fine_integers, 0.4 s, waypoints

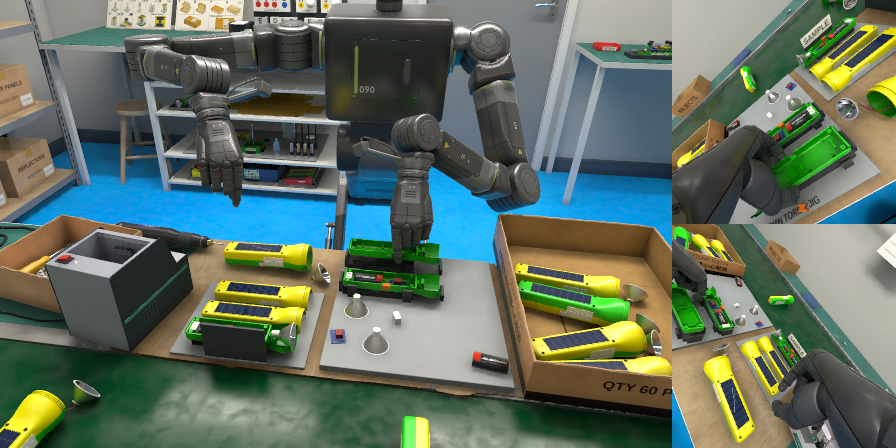R 461 -267 914, -1 0 -100, 91 42 0, 5, tips 15 33 125, 16 61 126, 6 44 74, -10 40 66, -21 39 60. L 441 45 806, -10 1 -100, -99 4 10, 23, tips 15 -20 124, 16 -69 125, 6 -45 62, -10 -43 56, -22 -42 51. Camera 1252 2 1322, -86 -9 -50, -10 99 1
46145,-26669,91421,-16863,-26443,14,490,1501,3265,12458,1596,6132,12589,648,4378,7393,-1001,4016,6608,-2112,3922,5960,44073,4504,80625,21270,-22229,-1180,2259,1496,-1983,12414,1550,-6943,12511,624,-4540,6245,-1014,-4310,5592,-2210,-4226,5084

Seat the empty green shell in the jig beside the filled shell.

46145,-26650,91432,-16865,-26447,11,534,1498,3254,12469,1593,6091,12588,647,4377,7402,-1005,4015,6610,-2080,3925,5972,44025,4525,79699,21283,-22223,-1181,752,1617,-3710,12034,1758,-5266,12025,626,-4459,6299,-1026,-4334,5581,-2174,-4227,5074
